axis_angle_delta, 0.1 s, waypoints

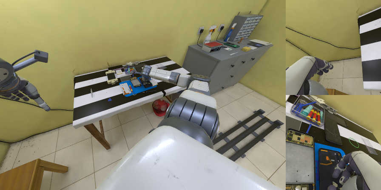R 474 -639 24, 6 -4 -100, 50 -86 7, 7, tips 18 31 106, 18 63 108, 6 43 74, -9 40 66, -21 39 59. L 562 -35 285, 0 0 -100, -100 0 0, 96, tips 15 12 123, 21 -106 124, 4 -106 125, -13 -107 122, -28 -104 102. Base. Camera 96 -66 570, 40 -57 -72, -82 -57 0

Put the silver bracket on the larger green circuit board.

right position: -0.8 -1.4 -0.2; rotation: -0.09 -0.13 -0.99 7.9; gripper: 0.6; thumb: 0.0 0.0 0.0; index: 0.0 0.0 0.0; middle: 0.0 0.0 0.0; ring: 0.0 0.0 0.0; little: 0.1 0.0 -0.1
base: 0.0 0.0 0.0
